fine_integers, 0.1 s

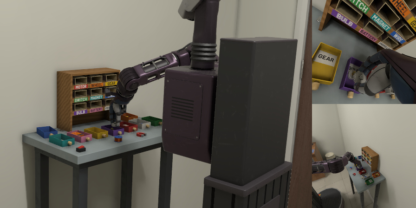R 533 -196 893, 0 0 -100, 89 -45 0, 23, tips 12 20 104, 20 55 106, 6 56 105, -8 35 48, -18 34 44. Base. Camera -572 975 1297, 61 -77 -20, -78 -63 5
53345,-19598,89306,26790,16401,-44,2299,1250,1994,10437,2007,5543,10588,560,5563,10499,-837,3476,4814,-1798,3361,4401,0,0,0

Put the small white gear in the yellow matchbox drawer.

55162,-14374,89221,26501,16872,-42,825,1353,2885,10263,1933,5033,10428,548,5190,10369,-843,3484,4784,-1797,3453,4309,2,15,-1
